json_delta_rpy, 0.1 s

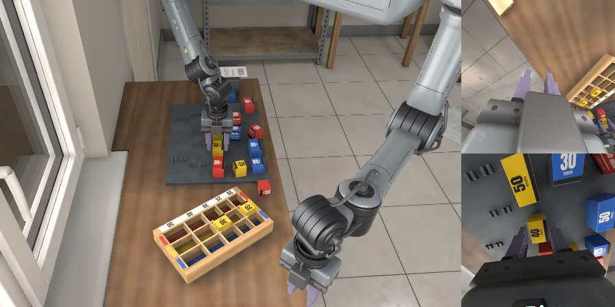R 96 -311 50, 0 0 -100, -60 80 0, 44. L 460 213 204, 0 0 -100, 0 -100 0, 30. Base. Camera 895 374 946, -59 -46 -66, -63 78 1

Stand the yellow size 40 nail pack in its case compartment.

{"right": {"position": {"x": -0.3, "y": 0.2, "z": -0.2}, "grip": 0.45}}
